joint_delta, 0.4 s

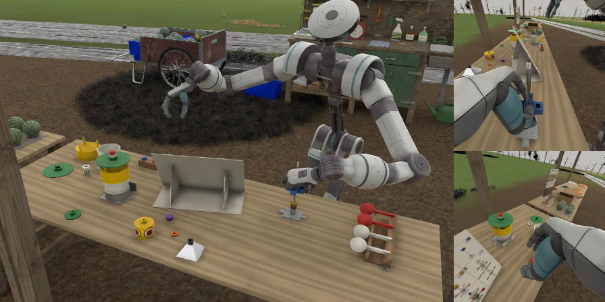R joints 58 57 -23 111 40 -89 79, 746 -421 341, 26 27 -93, 70 -71 -1, 50, tips 21 23 153, 30 93 154, 6 93 154. L joints 37 49 -17 105 93 -78 -11, 571 240 154, -38 -37 -85, -69 72 0, 8, tips 24 -38 133, 26 -76 135, 9 -56 78. Torso joints 508. Base. Camera 1810 1162 1085, -60 -67 -45, -75 66 1

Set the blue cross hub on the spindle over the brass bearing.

R500500500500500500500501t500500500i500500500m500500500 L473482487466478526451492t501494498i501507497m500500500 B500500500
